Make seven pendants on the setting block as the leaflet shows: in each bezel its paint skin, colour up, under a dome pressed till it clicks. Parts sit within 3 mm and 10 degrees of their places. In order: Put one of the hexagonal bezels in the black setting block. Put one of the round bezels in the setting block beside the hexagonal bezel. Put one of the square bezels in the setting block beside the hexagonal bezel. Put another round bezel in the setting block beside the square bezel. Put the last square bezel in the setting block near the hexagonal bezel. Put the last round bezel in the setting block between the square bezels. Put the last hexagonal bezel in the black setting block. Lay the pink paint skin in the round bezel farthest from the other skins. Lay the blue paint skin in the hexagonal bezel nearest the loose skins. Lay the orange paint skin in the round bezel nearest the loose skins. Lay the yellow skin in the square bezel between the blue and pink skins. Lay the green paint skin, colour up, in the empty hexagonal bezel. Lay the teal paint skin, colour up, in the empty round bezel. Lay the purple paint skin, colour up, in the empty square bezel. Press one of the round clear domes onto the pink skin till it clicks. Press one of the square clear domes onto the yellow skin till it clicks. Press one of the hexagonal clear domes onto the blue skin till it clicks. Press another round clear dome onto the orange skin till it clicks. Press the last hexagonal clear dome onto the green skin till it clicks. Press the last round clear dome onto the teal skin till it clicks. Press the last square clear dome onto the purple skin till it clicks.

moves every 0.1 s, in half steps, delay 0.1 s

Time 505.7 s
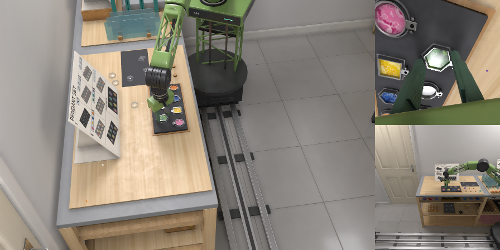C549 R461834555500600500421500439040e490726657

R499488499
R500474503500500500510
R500458524500492500500
R500454551500482500500
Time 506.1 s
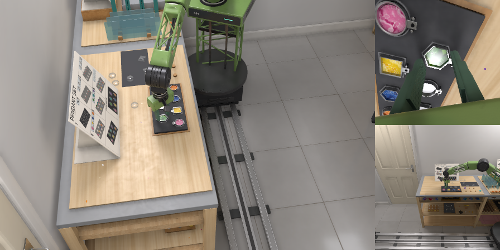C549 R461832555500600500421500439043e490725658

R500466584500466500500
R502486606500452500500
R501494618501446499500
R501498620501446499500
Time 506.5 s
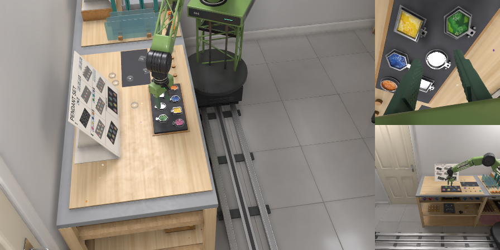C549 R462825572500600500438499421050e491707669

R503500619501444499500
R503498619500444500500
R500498619501446501500
R500498619503446500500
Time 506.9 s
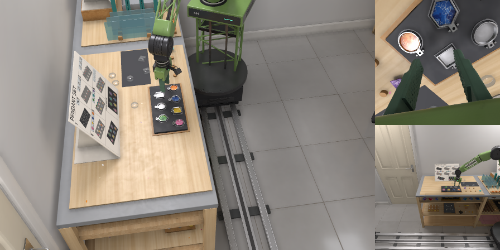C549 R463825598500600499476499403050e492689685

R503500616501444499500
R501500618501444499500
R501500620503446500500
R501500618503446500500
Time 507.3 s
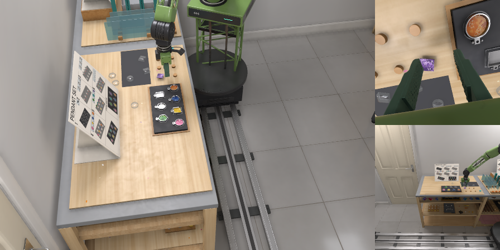C549 R464824625500600499519499402050e492676699

R503498616501446499500
R501500618501446499500
R501502618501446501500
R500506616501444501500
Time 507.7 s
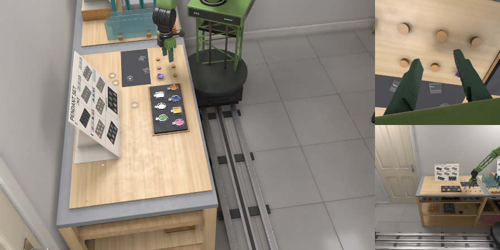C549 R466824651500600500557499418050e492667713

R500514613501444499500
R501522605501448499500
R500522578503462500500
R500516548503476500500
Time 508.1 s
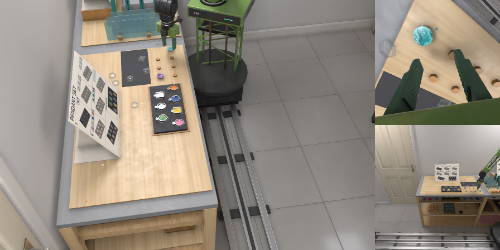C549 R467827676500600499586500449050e490661723

R500510521500488500500
R500502506500496500500
hold
hold
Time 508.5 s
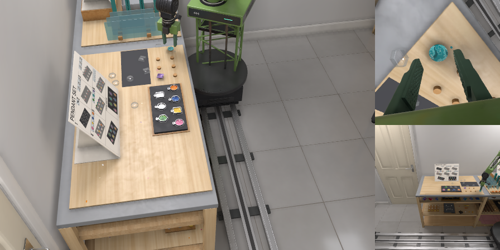C549 R467830683500600500591500459050e489661724

R501518499500500500500
R501536499500498500500
R501538499
R500524500500498500500
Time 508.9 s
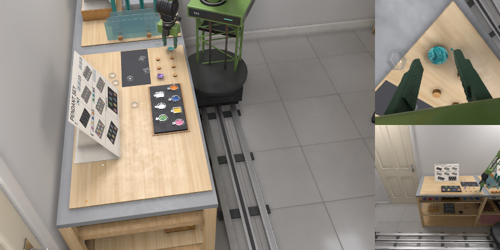C549 R467834683500600500592500460050e487663721

R500514500
hold
hold
R500498500500500500481
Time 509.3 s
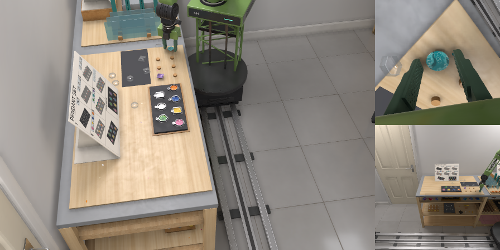C549 R467837683500600500592500461050e486666717

R500500500
hold
hold
hold
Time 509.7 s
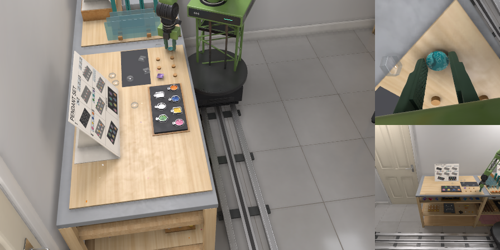C549 R467837683500600500592500461033e486665717

hold
R500486500
R499470499
R499452484500504500500
R498446462500510500500
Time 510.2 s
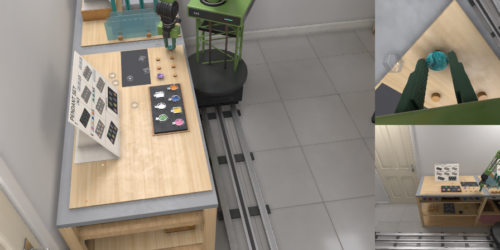C549 R467834682500600500592500461033e487663720

R498456429500518500500
R495474402500528500500
R494492386500532500500
R496498385500530500500
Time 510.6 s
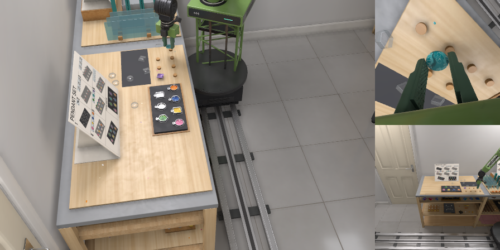C549 R466825668500600500586500448033e491662721

R496502385500530500500
R496502385499530501500
R494500386499532501500
R494500386497532500500
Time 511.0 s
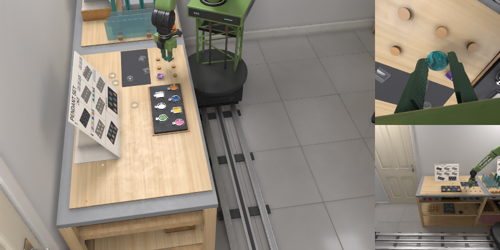C549 R464824642500600501571501430033e491670708

R496502385497530500500
R496502385500530500500
R496502385500530500500
R496502385499530501500
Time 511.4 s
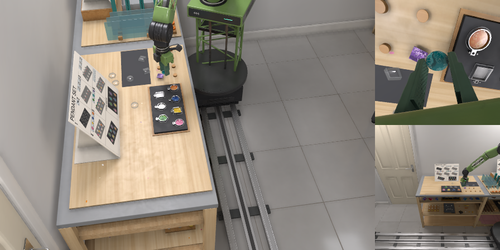C549 R462824617500600501552501415033e491681694

R494502386499532501500
R494506386497532500500
R494514389497530500500
R497518398499528501500
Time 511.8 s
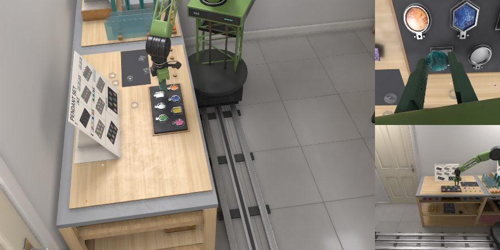C549 R460825591500600501530501405033e490695680

R497518422499522501500
R497514452497514500500
R497506479497506500500
hold
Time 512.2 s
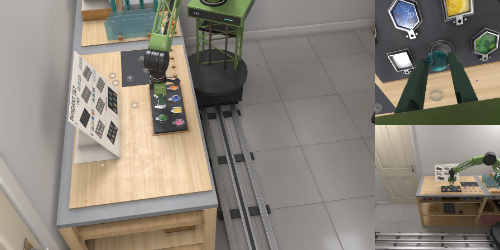C549 R459828574500600501513501401033e489708669

hold
hold
R500516500
R500530500
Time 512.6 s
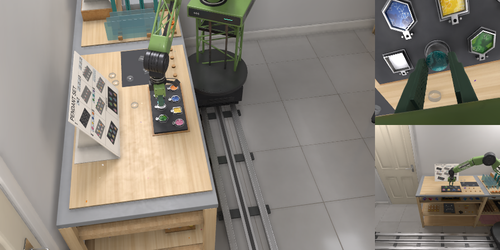C549 R459829573500600500513500401033e489708669

R500530500
R500518500500500500509
R500508500
hold
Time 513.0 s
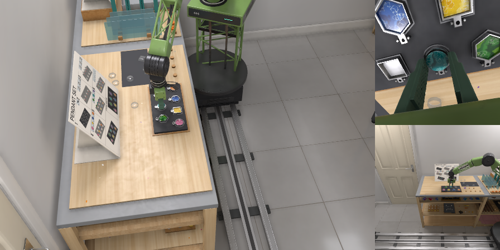C549 R459834573500600500513500401034e489711667

hold
hold
hold
hold
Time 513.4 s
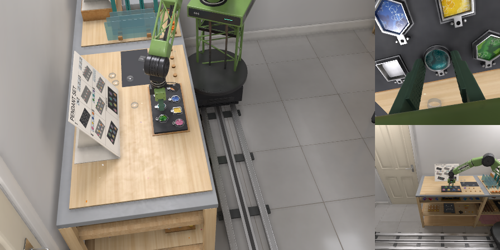C549 R459834573500600500513500401042e488711667

hold
R500486500
R500472503500498500505
R498460521500490500500
R495458545500478500500
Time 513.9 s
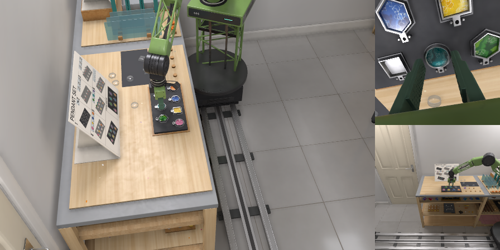C549 R459831574500600500513500401042e489709668

R492468575500458500500
R491484594501440499500
R488494603501432499500
R489498604500430500500
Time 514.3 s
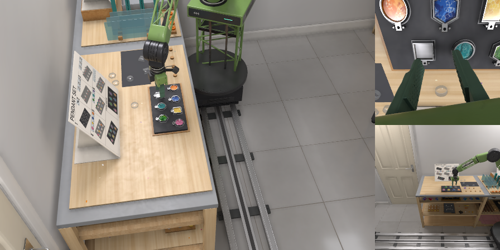C549 R458825589500600500543500410047e489696679

R491502606501432501500
R489508604501432501500
R489516599501432499500
R491522592501434499500
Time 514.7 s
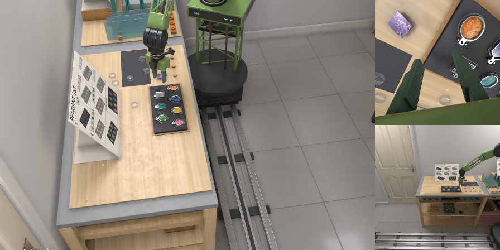C549 R456825612500600499583500444047e488684692

R492520569503450500500
R496514544501468501500
R498510518500486500500
hold
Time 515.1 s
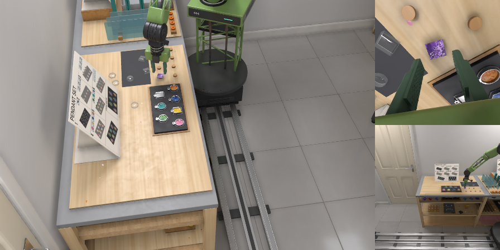C549 R455830628500600500598500480047e486679698

hold
hold
R500518500
R500536500
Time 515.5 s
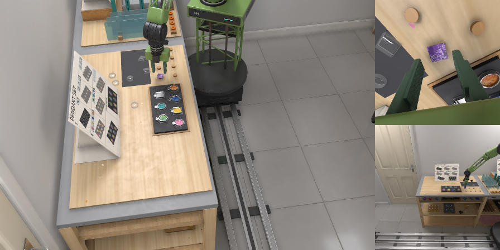C549 R455830628500600500598500481047e485679698

R500536500
R501524501500498500500
R500512500
hold
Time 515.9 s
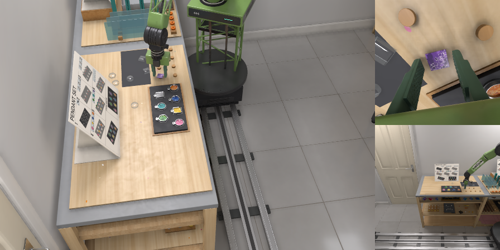C549 R455837628500600500598500481047e484683694

hold
R500500500500500500482
hold
hold
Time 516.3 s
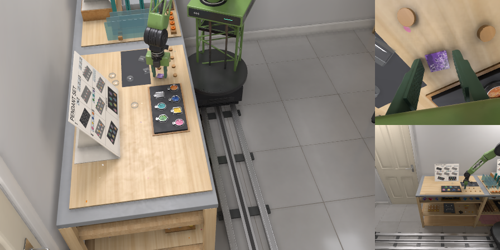C549 R455837628500600500598500482046e484683694

hold
hold
hold
R500486500
R500472497500504500500
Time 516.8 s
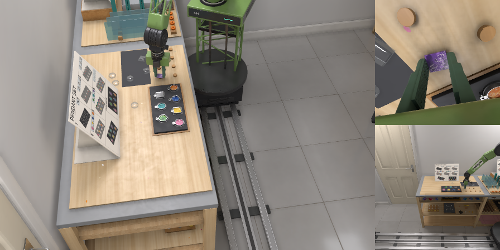C549 R455837628500600500598500482030e484683694

R502456487500514500500
R503452473500528500500
R504458453500550500500
R505470434500568500500
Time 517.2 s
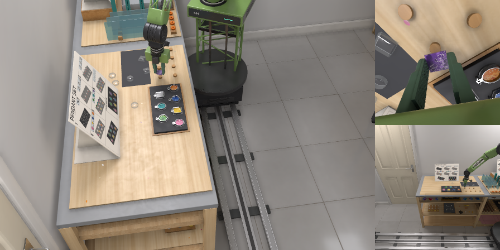C549 R455829625500600500595500470030e486680697

R505486422500574500500
R505496420500574500500
R505506420500576500500
R507514424500576500500
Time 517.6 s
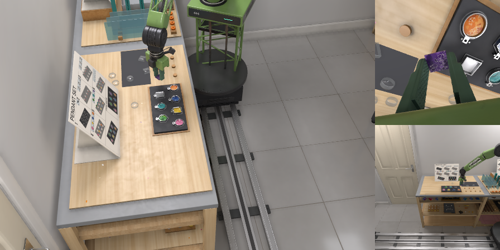C549 R456824609500600500566500425030e487685690

R506518430500572500500
R504516448499556501500
R502514466499536501500
hold
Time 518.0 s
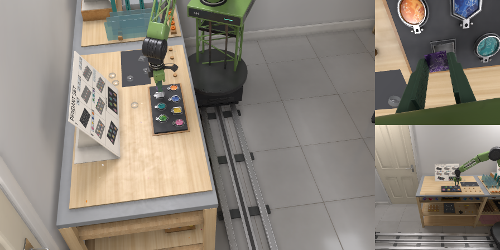C549 R457828594500600501520501402030e488695681

R499504496500504500500
R500500500
hold
R501504501
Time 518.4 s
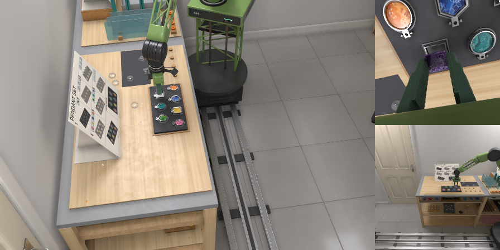C549 R456829592500600501512501401030e487697679

R501516501
R500528500
R500526500
R500516500499500499509
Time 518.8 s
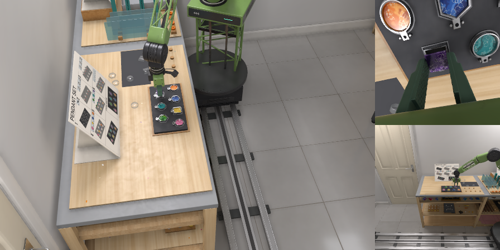C549 R457832592500600501512501401030e487698678

R500506500
hold
R500502500
hold
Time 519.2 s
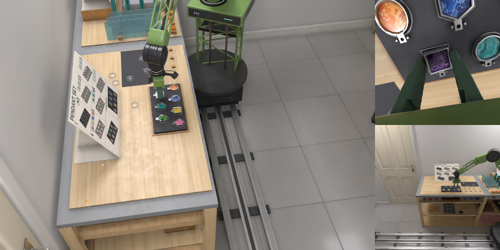C549 R457834592500600500512500401039e487699677

hold
hold
R500500500
R500498500
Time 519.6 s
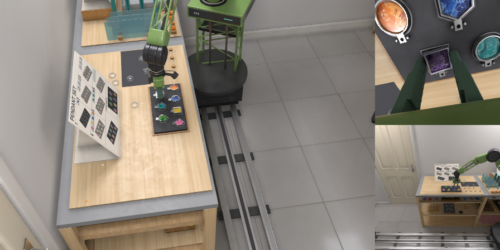C549 R457834592500600500512500401039e487699677

R500496500
R500494500
R500492500
R500488500
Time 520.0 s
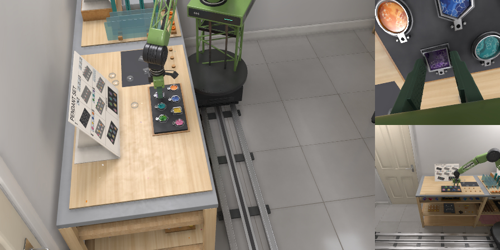C549 R457833592500600500512500401039e487698678

R500486500
R500490500
hold
hold
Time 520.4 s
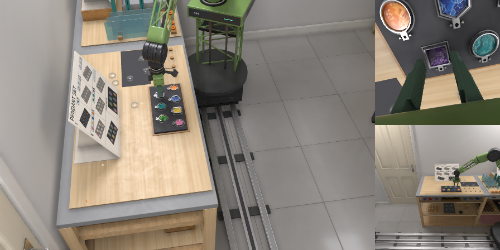C549 R457831592500600500512500401039e487697679

R487484495500500500511
R472468487
R439468472
R409482456
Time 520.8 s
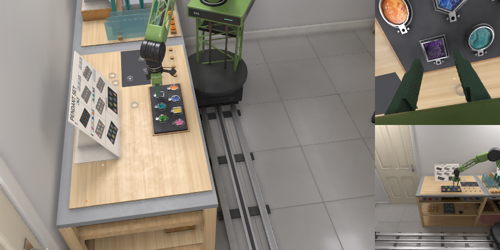C549 R454827591500600500512500401050e486697679

R396508451
R403524456
R428530465
R457526479
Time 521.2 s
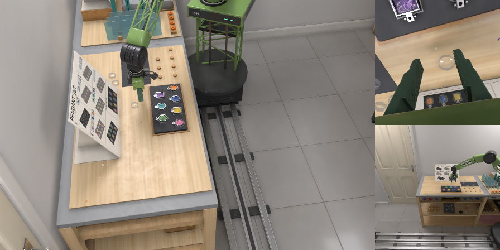C549 R433827582501600500512500401050e474709674

R483512491
hold
R499500501
hold
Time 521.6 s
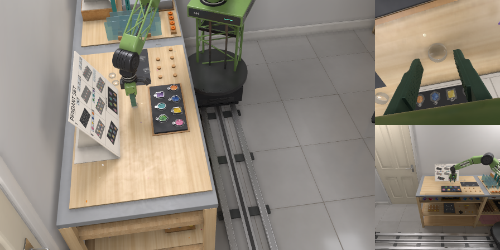C549 R427831579501600500512500401050e470714672

R500502500
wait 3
R501500499
hold
hold
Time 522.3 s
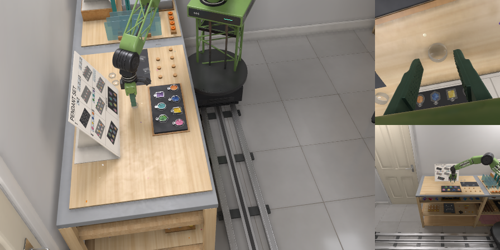C549 R427831579500600500512500401050e470714672

hold
R500518500
R500536500
R500536500
